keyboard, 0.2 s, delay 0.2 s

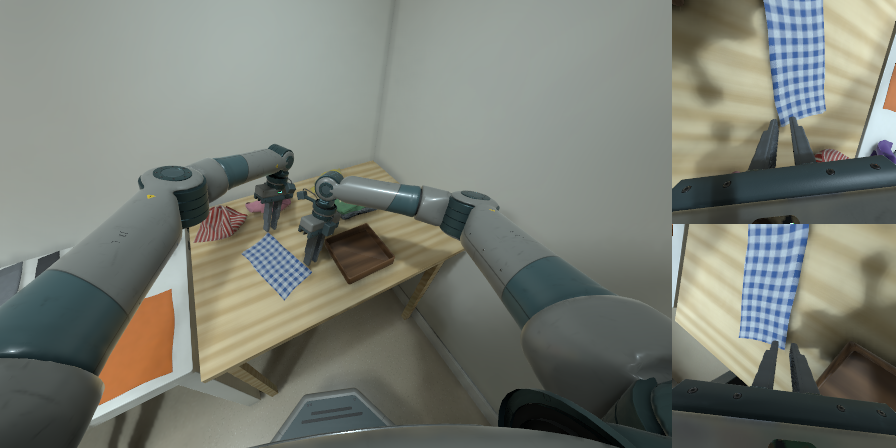R -83 610 413, -26 92 -29, 62 39 68, 20. L -244 610 557, -26 92 -28, -61 -39 -69, 20. Base. Camera 661, 0 73 68, 100 0 0

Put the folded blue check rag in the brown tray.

R> a3 r8 w3 i3 q4 l2 L> a7 r8 s11 i4 q5 l3
